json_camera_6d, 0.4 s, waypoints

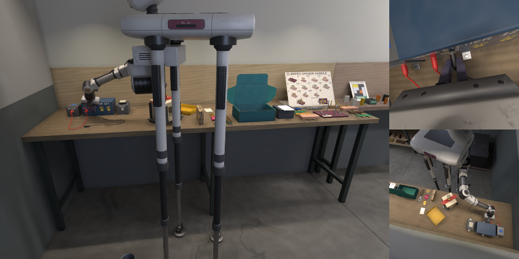R -741 -140 1688, -19 63 75, 98 9 18, 12. Base. Camera 1366, 0 -92 -38
{"arm": {"position": [-0.741, -0.140, 1.688], "rotation": [-0.046, -0.772, 0.634, 0.980, 0.087, 0.177], "gripper": 0.012}, "base": [0.000, 0.000, 0.000]}

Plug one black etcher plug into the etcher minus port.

{"arm": {"position": [-0.742, -0.147, 1.702], "rotation": [-0.043, -0.776, 0.629, 0.980, 0.088, 0.176], "gripper": 0.000}, "base": [0.000, 0.000, 0.000]}
